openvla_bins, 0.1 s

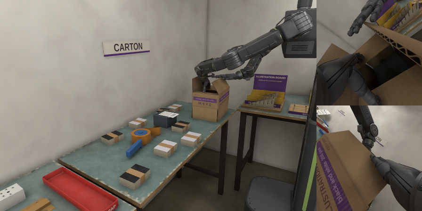R 475 -147 1479, -52 78 33, -85 -50 -17, 26, tips 47 87 63, 23 121 80, 4 130 84, -15 122 82, -33 103 71. L 345 -103 1456, 4 95 30, -47 28 -84, 81, tips 14 31 89, 18 -110 89, 5 -110 91, -10 -111 88, -26 -106 69. Base. Camera 531, -4 -95 -30

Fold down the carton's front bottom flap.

132 129 128 119 132 112 72 128 128 128 128 128 128 128 127 130 128 128 128 128 128 128 128 128 128 128 128 128 255 128 128 128 128 128 128 128 128 128 128 128 128 128 128 128 128 128 128
